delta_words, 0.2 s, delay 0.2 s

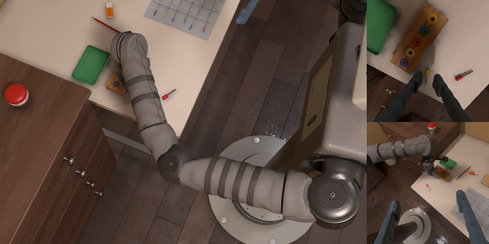R 147 1002 656, -53 80 -29, -44 3 90, 124. L -108 1342 552, -1 100 -2, 100 1 -2, 23. Camera 2210, 3 95 31, 100 -3 0

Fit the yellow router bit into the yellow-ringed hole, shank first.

R right 0 tipaway 0 L left 1 down 13 tipnear 2 cw 1
